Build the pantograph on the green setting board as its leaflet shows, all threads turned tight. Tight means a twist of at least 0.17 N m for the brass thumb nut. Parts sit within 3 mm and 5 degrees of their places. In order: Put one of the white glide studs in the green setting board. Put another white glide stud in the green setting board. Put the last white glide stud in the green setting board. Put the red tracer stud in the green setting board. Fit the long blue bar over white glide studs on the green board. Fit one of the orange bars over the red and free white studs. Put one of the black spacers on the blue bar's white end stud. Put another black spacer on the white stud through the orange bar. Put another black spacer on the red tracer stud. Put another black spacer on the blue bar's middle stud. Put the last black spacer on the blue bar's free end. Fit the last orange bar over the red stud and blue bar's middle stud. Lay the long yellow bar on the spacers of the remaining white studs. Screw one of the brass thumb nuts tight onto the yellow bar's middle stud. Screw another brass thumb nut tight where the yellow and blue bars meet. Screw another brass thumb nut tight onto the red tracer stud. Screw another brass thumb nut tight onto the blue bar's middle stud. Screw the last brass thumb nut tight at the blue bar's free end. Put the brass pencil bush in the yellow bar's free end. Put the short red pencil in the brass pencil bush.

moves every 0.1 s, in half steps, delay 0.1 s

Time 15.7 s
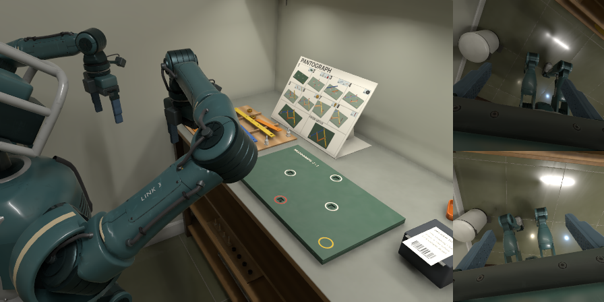C531 R473606429500600500572500431110e498564360 L410603475500600500572500430110e336561481

hold
B501501497
B504503491
B507506481
B511510471
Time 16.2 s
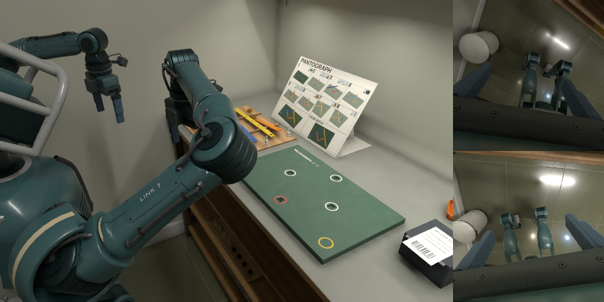C531 R475606429500600500571500430110e498564359 L412602476500600500570500429110e337561482

B515513463
B519516455
B521518447
B524519440
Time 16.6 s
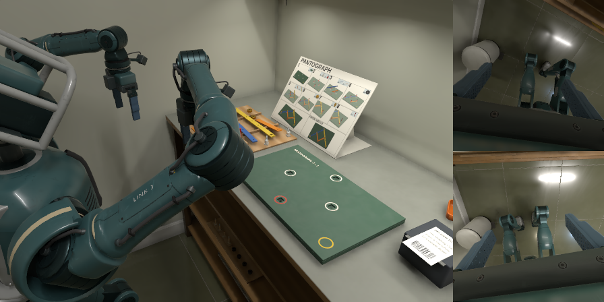C531 R481606427500600500562500422110e497564355 L425603482500600500561500421110e350561496

B527521434
B529523429
B530524425
B531525423
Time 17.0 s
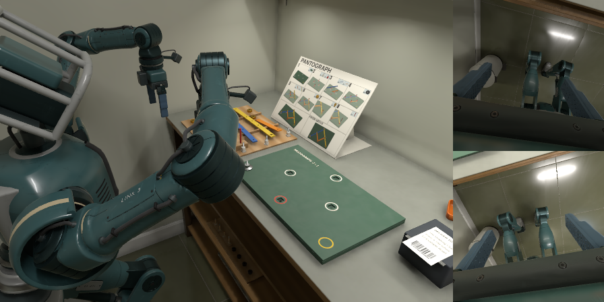C531 R493606422500600500544500410110e493564348 L449603487500600500543500410110e377561515

B532525422
B533525420
B533525420
B532525422
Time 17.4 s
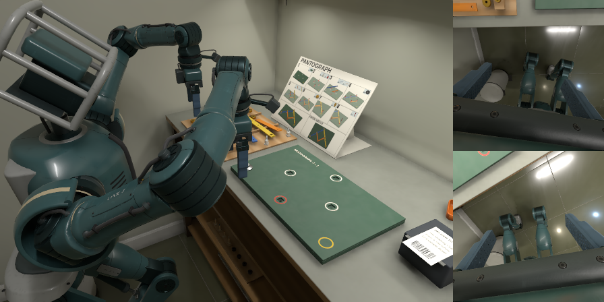C531 R504606413500600500522500402110e486564341 L477603486500600500520500402110e414561531

B530524425
B529523429
B527521434
B524519441
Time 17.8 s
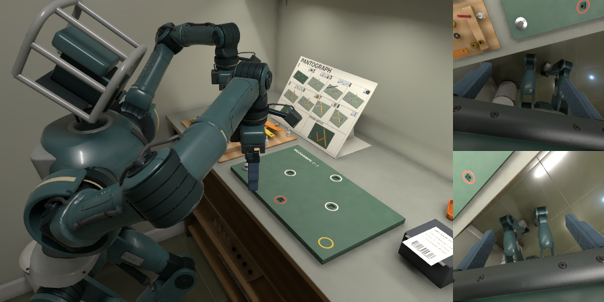C531 R512606402500600501499501400110e479564336 L502603479500600500498500400110e452561537

B521518447
B517515455
B514512464
B511509472
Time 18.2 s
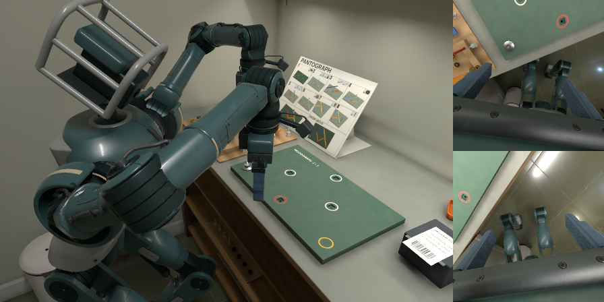C531 R516606394500600500484500401110e473564334 L519603472500600500483500402110e479561537

B508507480
B504504490
hold
hold
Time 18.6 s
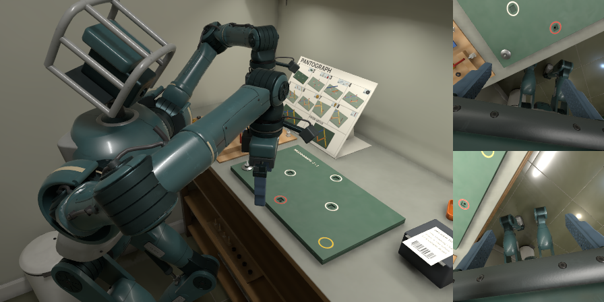C531 R517606391500600500479500402110e470564333 L524603469500600500478500403110e490561535

hold
hold
hold
R500496500 L500496500
R500486500e500486500 L500486500e500486500
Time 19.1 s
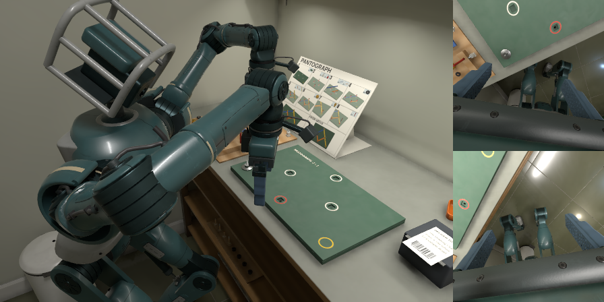C531 R517606391500600500479500402110e470564333 L523603469500600500478500403110e489561535

R500472500e500470500 L500472500e500470500
R500460500e500460500 L500460500e500460500
R500452500e500458502 L500452500e500458498
R500450500e500458502 L500450500e500458498
